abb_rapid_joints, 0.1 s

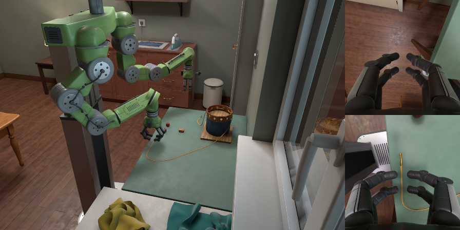R joints -46 -55 75 82 46 -127 98, 263 -9 826, 0 0 -100, 99 -12 0, 18, tips 18 -17 131, 18 17 130, -18 17 131, -18 -17 130. L joints 48 2 64 42 52 -137 94, 400 550 891, 0 0 -100, 0 -100 0, 14, tips 19 15 146, 18 -15 147, -18 -16 146, -18 16 147. Torso joints 706. Base. Camera 529 -1157 1638, -12 86 -49, 99 14 0
T_ROB_R: MoveAbsJ [-45.7,-54.6,74.6,82.2,45.5,-127.5,97.8], vmax, fine, tool0;
T_ROB_R: g_MoveTo 17.6;
T_ROB_R: Set_thumb [18.4,-16.8,130.8];
T_ROB_R: Set_index [18.4,16.8,130.5];
T_ROB_R: Set_middle [-18.4,17.0,130.8];
T_ROB_R: Set_ring [-18.4,-16.9,130.2];
T_ROB_L: MoveAbsJ [47.7,1.7,63.7,41.8,51.5,-136.8,93.8], vmax, fine, tool0;
T_ROB_L: g_MoveTo 14.2;
T_ROB_L: Set_thumb [18.5,15.3,146.5];
T_ROB_L: Set_index [18.4,-14.8,147.0];
T_ROB_L: Set_middle [-18.4,-15.5,146.5];
T_ROB_L: Set_ring [-18.4,15.6,146.6];
Set_torso [706.0];
Set_base [0.0,0.0,0.0];

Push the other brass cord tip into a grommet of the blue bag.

T_ROB_R: MoveAbsJ [-46.0,-54.1,74.1,81.7,45.2,-126.9,98.0], vmax, fine, tool0;
T_ROB_R: g_MoveTo 17.8;
T_ROB_R: Set_thumb [18.4,-16.7,130.8];
T_ROB_R: Set_index [18.4,17.0,130.5];
T_ROB_R: Set_middle [-18.4,17.0,130.5];
T_ROB_R: Set_ring [-18.4,-16.8,130.6];
T_ROB_L: Set_thumb [18.6,15.2,146.7];
T_ROB_L: Set_index [18.4,-15.3,147.1];
T_ROB_L: Set_middle [-18.4,-15.8,146.3];
T_ROB_L: Set_ring [-18.4,15.5,146.7];
Set_base [0.0,-0.1,0.0];
